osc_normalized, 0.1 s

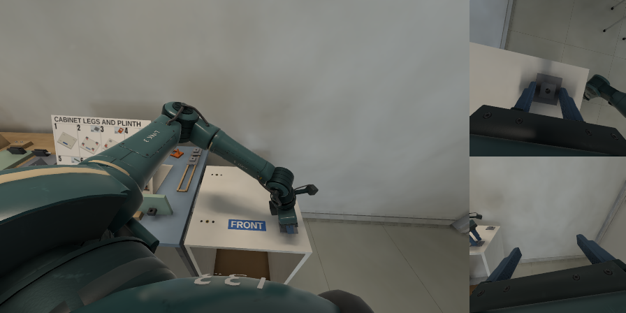R 245 -426 982, 96 24 -12, 26 -89 38, 110. L 426 41 743, 15 -27 -95, -87 -49 0, 46. Base. Head 33 39. Camera 101 47 1248, 65 42 -63, 54 -84 0

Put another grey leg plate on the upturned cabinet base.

[0.000, 0.000, 0.000, 0.000, 0.000, 0.000, -1.00, 0.000, 0.000, 0.000, 0.000, 0.000, 0.000, 0.17, 0.000, 0.000, 0.000, 0.000, 0.000]
